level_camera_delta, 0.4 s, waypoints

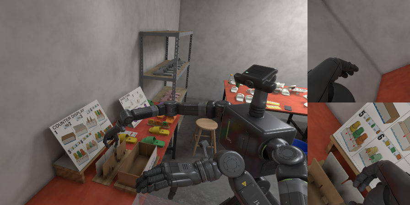R -254 697 910, 2 100 -1, -100 1 -9, 26, tips 15 26 125, 24 67 125, 6 67 126, -10 41 66, -21 39 60. L 13 442 374, -57 82 -5, 82 57 7, 96, tips 15 12 123, 21 -106 124, 4 -106 125, -13 -107 122, -28 -104 102. Base. Camera 867, 1 40 92, 100 -2 0

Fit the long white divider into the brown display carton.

R465529523502547504499t500500500i500500501m500500500l500500500 L500500500 B500500500
